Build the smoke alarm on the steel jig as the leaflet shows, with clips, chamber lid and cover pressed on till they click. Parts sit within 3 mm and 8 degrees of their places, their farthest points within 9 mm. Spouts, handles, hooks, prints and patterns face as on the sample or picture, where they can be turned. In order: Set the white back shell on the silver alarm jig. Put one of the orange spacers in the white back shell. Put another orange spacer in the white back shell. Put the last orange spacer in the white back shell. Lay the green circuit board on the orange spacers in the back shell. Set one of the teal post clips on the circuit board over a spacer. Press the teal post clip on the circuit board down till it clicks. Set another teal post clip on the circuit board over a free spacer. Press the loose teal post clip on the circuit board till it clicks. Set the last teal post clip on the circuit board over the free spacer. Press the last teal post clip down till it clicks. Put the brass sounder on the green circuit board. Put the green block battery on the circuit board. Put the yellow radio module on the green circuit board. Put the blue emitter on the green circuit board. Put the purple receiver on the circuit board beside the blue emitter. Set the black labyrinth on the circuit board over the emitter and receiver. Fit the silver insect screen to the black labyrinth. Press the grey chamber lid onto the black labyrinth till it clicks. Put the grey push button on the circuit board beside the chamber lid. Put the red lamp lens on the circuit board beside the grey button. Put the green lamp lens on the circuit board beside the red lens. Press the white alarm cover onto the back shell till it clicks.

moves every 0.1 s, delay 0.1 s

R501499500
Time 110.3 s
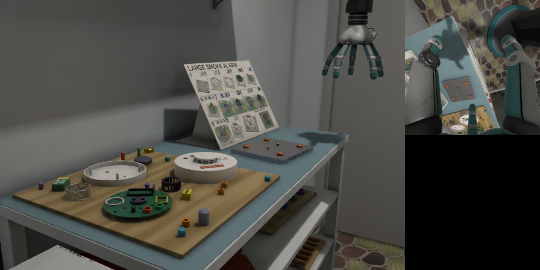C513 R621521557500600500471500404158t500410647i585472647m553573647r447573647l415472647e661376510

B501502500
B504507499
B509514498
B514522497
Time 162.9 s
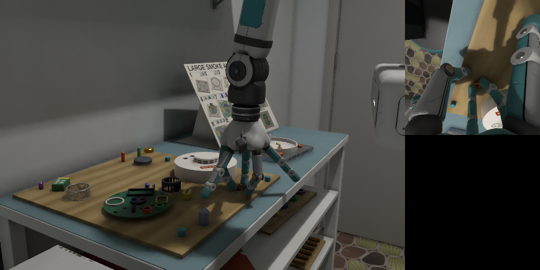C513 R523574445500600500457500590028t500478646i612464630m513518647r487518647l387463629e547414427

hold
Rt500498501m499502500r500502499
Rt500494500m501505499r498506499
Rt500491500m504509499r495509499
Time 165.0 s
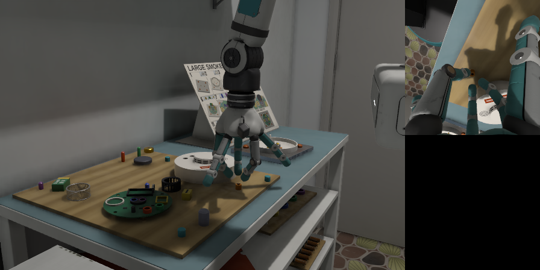C513 R521568450500600500444500583024t500481646i611464631m512516646r488516646l388464630e551411426

Rt500501500m499499500r501499500l500499500
Ri501500499l501500501
Rt500499500i502499498m500501500l499500499
Rt500499500m501501500l499500499
Rt500499501i503499497r500500501
Ri502500498
Ri501500499
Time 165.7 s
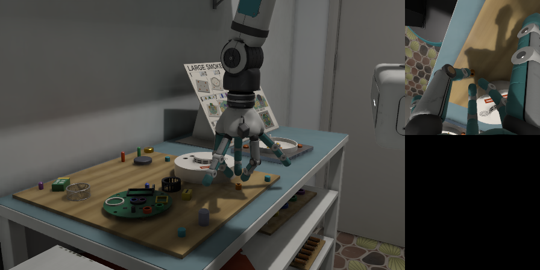C513 R521568450500600500444500583023t500480647i612464630m512516646r488516647l388463629e551411426

hold
R501500500i502499498
R501503501
R501506501
R501509501
R501511500
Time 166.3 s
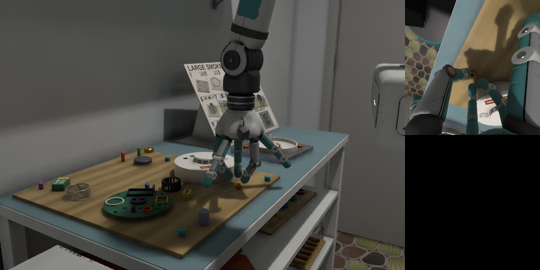C513 R521570450500600500444500583023t500480647i612463630m512516646r489516647l388463629e550412427

R501509500
R501507500
hold
hold
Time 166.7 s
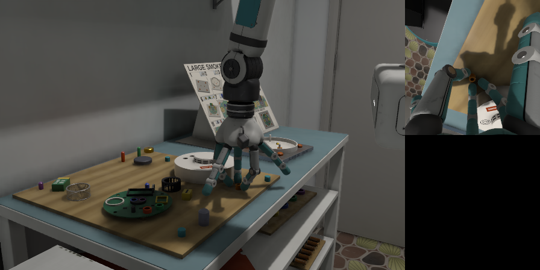C513 R521574450500600500444500583023t500480647i613463629m512516646r489516647l388463629e547415429

Rt500502500m499499501r502498500
Rt500506500m497496501r504495500
Rm497496500
Rt500506499m496495499r504495499
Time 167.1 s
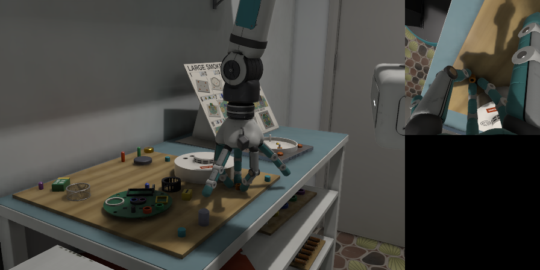C513 R521574450500600500444500583018t500484647i613463629m511515648r490513647l388463629e547415429

Rt500506499m496494499r504495499
Rt500505500r504495500
Rt500501499m499499499r501498499
Rt500504497i499500501m498497497r503496497l502501502
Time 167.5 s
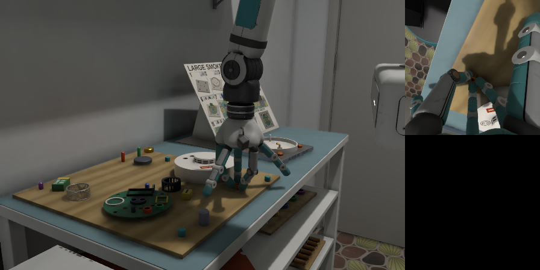C513 R521574450500600500444500583010t500487648i613463629m508511648r493510648l388463629e547415429

Rt500508494i496501504m496495495r504494494l506502505
Ri492503507
R501499500m496495497r504494496l506502505
R501494500i494502505l506502505
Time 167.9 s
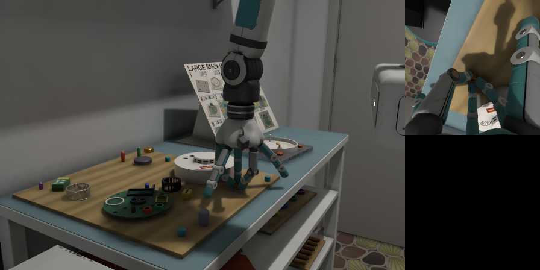C513 R521574450500600500444500583009t500488646i608465634m508511646r493510646l393465634e547415429

R502487501i494502505l506502505
R504479509500497500500i494502505l506502504
R508474519499492500500l506502504
R513478533500488500500i498501502r505494496l507502504
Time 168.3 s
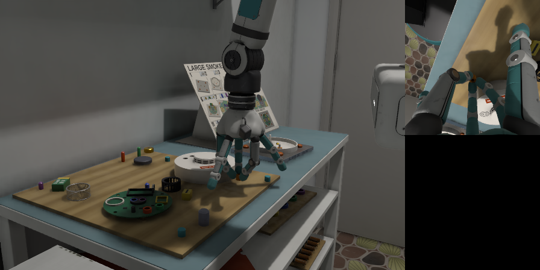C513 R522568452500600500441500581009t500488646i601467639m508511646r493510647l399467639e551412427

R516485544500484500500m495494497l507502504
R518492550500483500500t500507497l507502504
R519496551500483500500l506502503
R519499551501482499500i499500500l505502502
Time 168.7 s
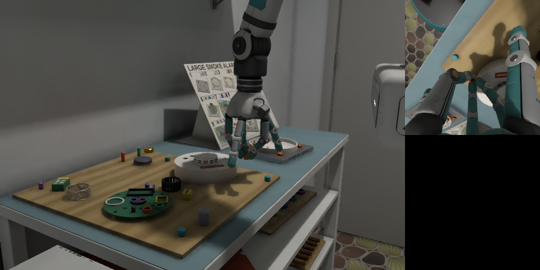C513 R529562471499600499424500565009t500488646i600468640m508511647r493510647l407470643e559410432

R519500550501482499500
R518500550500482500500i498500501
R518499550500482500500i496501502
R519499550501483500500i495502503
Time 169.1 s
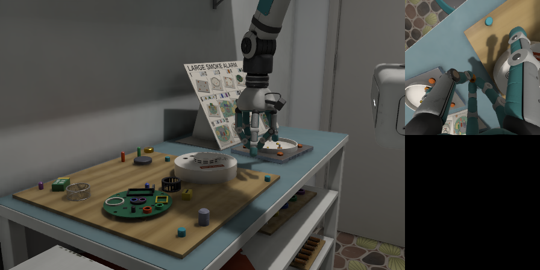C513 R536562493500600499409500542009t500488647i598468641m508511647r493510647l411471645e564415442

R519499549501483500500
R519500549501482500500i496501502
R518500550501482500500
R518499550501483500500
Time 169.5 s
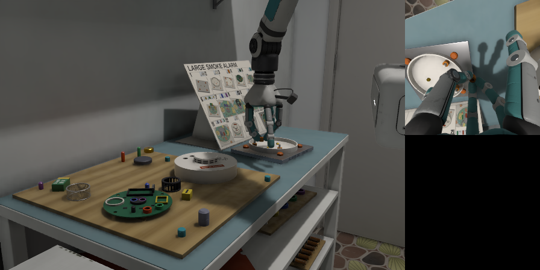C513 R544562515500600499401500517009t500488647i593470644m508511647r493510647l411471645e568422452

R518499549501483500500i498501501m495495496
R518500548501483500500
R518501546501483500500
R515502539501486500500
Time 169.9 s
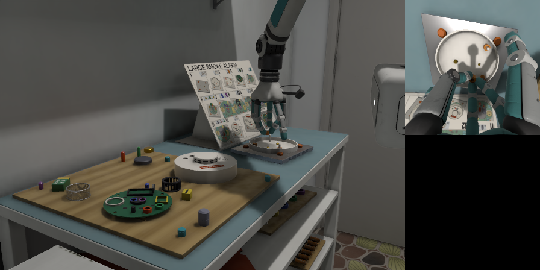C513 R551563537500600499400500491009t500488647i591471645m507511647r493510647l411471645e572432462

R512504531501489500500i498500500
R507505520501493500500
R505504510
R502502503
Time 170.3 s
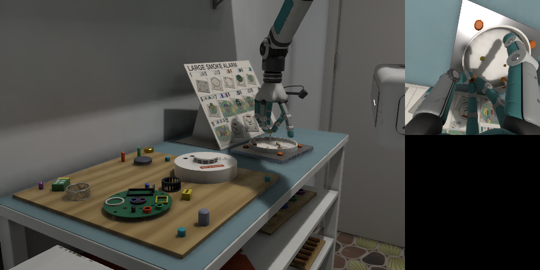C513 R556565549500600499403500477009t500488647i589471645m507511647r493510647l411471645e575442469

hold
hold
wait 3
R500498498
R500498497
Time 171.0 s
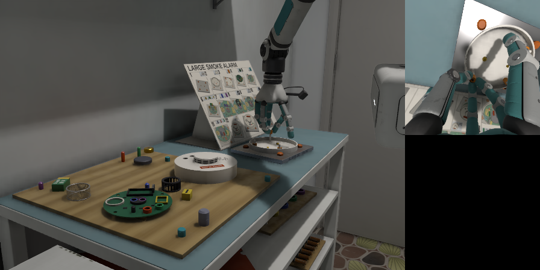C513 R556566550500600500403500477009t500488647i589471645m507511647r493510647l411471645e575443469

hold
hold
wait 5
R501499500t500508495m496494496
R501500500
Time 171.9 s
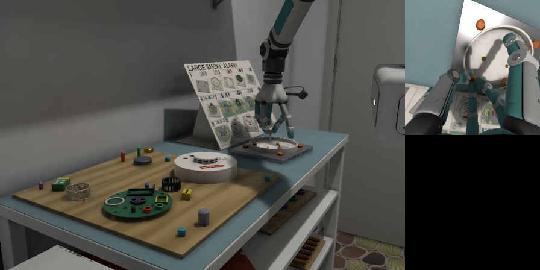C513 R556565549500600500403500478009t500488647i589471645m507511647r493510647l411471645e575443469

R501502499
R501506498
R501508498
R500509499
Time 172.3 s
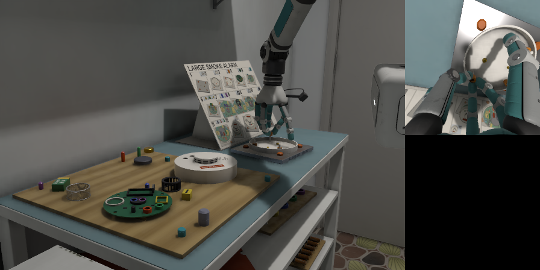C513 R556568549500600500403500478009t500488646i589471645m508511647r493510647l411471645e575444470

R500508499
R500506499
R501503499
hold
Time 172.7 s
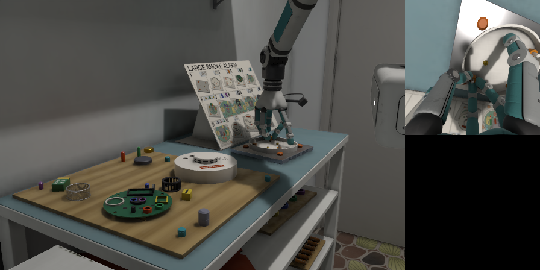C513 R556571550500600500403500477009t500488646i589471645m508511647r493510647l411471645e575446471

Rt500506497m496495497r503495498
Rt500507496m496495496r503495497
Rm495494496r503494497
Rt500506497m497496497r502496497
Rt500502499m499499499r501499499
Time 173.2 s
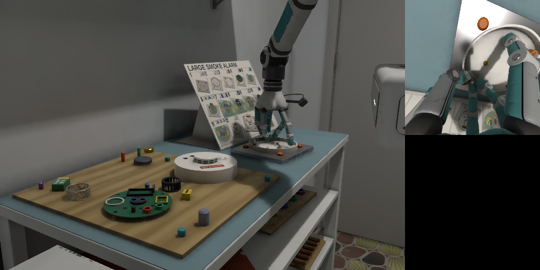C513 R556571550500600500403500477009t500488646i589471645m508510646r494510647l411471645e575447471

R500499499t500499500m500501500r500501500
R500498499m500501500r499501500
Rm500501500
Rt500499500m501501500r499501500
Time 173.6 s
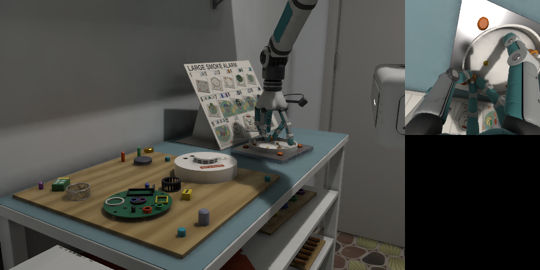C513 R556571550500600500403500477011t500486647i589471645m509511647r494511646l411471645e575447471

Rt500497500i503499499m502503500r497504501l497499499
R501493499t500495500r495505501
R500487498t500497500m500501500r497503501
R495478491t500500499i502499499l498499499
